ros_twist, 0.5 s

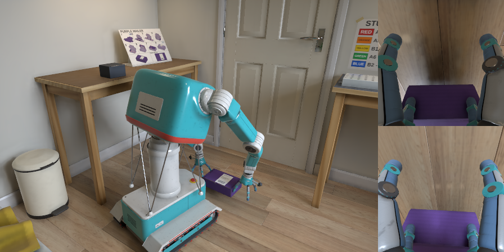R 466 -227 115, 7 14 -99, -79 61 3, 126, tips 0 -73 123, 73 0 123, 0 72 123, -73 0 123. L 424 116 108, 5 -14 -99, 62 78 -7, 126, tips 0 73 123, 73 0 123, 0 -72 124, -72 0 124. Base. Camera -742 -979 1133, 64 67 -38, 72 -69 0

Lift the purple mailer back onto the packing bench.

right_twist: {linear: {x: -0.002, y: -0.001, z: 0.039}, angular: {x: 0.00, y: 0.00, z: 0.00}}
right_gripper: {position: 0.126}
right_thumb: {thumb_x: 0.000, thumb_y: 0.000, thumb_z: 0.000}
right_index: {index_x: 0.000, index_y: 0.000, index_z: 0.000}
right_middle: {middle_x: 0.000, middle_y: 0.002, middle_z: 0.000}
right_ring: {ring_x: 0.000, ring_y: 0.000, ring_z: 0.000}
left_twist: {linear: {x: 0.002, y: -0.002, z: 0.039}, angular: {x: 0.00, y: 0.00, z: 0.00}}
left_gripper: {position: 0.126}
left_thumb: {thumb_x: 0.000, thumb_y: 0.000, thumb_z: 0.000}
left_index: {index_x: 0.000, index_y: 0.000, index_z: 0.000}
left_middle: {middle_x: 0.000, middle_y: -0.003, middle_z: -0.003}
left_ring: {ring_x: -0.002, ring_y: 0.000, ring_z: -0.003}
cmd_vel: {linear: {x: 0.001, y: 0.000}, angular: {z: 0.001}}
